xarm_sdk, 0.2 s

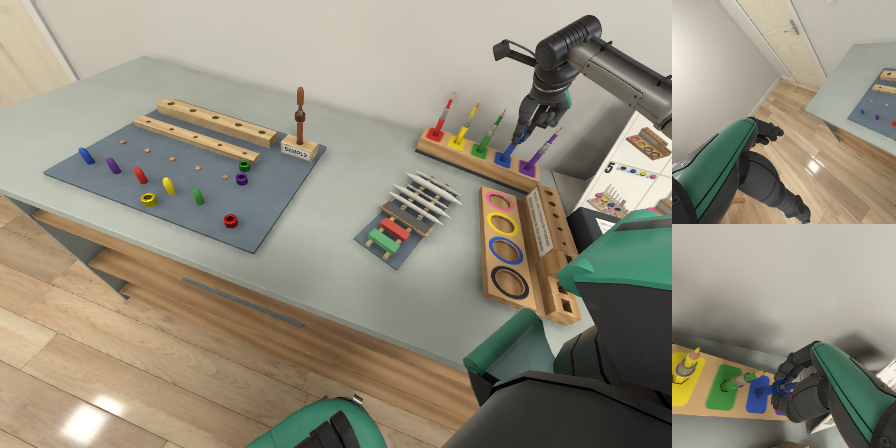R 394 -740 913, -14 -2 -99, 19 -98 -1, 15, tips 15 32 124, 24 61 125, 7 62 126, -10 40 60, -21 40 55. L 484 287 1290, 0 0 -100, -95 -30 0, 96, tips 15 12 123, 21 -106 124, 4 -106 125, -13 -107 122, -28 -104 102. Base. Head -32 39. Camera 168 -46 1203, 50 -42 -76, -52 -84 12
right.set_servo_cartesian([393.6, -739.7, 913.4, -179.4, 8.1, 11.0])
right.set_gripper_position(130)
right.move_thumb(15.3, 31.6, 124.4)
right.move_index(23.9, 60.8, 125.2)
right.move_middle(6.7, 61.9, 126.0)
right.move_ring(-9.5, 39.8, 60.0)
right.move_little(-21.2, 39.6, 54.6)
left.set_servo_cartesian([484.4, 287.2, 1289.6, -179.9, 0.1, -72.6])
left.set_gripper_position(850)
left.move_thumb(15.1, 12.0, 123.1)
left.move_index(21.1, -105.7, 124.2)
left.move_middle(4.0, -106.2, 125.3)
left.move_ring(-12.5, -106.9, 121.5)
left.move_little(-28.1, -104.4, 102.2)
base.move(0.0, 0.0, 0.0)
head.move(-32.4, 39.1)

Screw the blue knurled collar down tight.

right.set_servo_cartesian([394.5, -740.3, 914.0, -180.0, 8.7, -18.1])
right.set_gripper_position(2)
right.move_thumb(16.4, 43.2, 120.8)
right.move_index(23.0, 56.9, 124.3)
right.move_middle(6.3, 54.2, 123.1)
right.move_ring(-9.6, 39.9, 58.7)
right.move_little(-21.2, 40.7, 52.9)
left.set_servo_cartesian([484.6, 287.4, 1289.5, -179.9, 0.0, -72.6])
head.move(-32.4, 39.0)
